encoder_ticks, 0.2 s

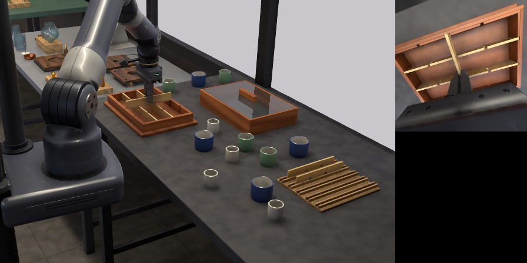R joints -49 57 66 0 57 43, 422 423 64, 0 1 -100, -11 99 1, 4. Torso joints 566. Base. Camera -187 -1210 790, 40 81 -44, 90 -43 3
1488,2694,2800,2054,2695,2535,4,566,0,0,2048

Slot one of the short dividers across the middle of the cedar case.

1489,2699,2802,2054,2688,2533,0,566,0,0,2048
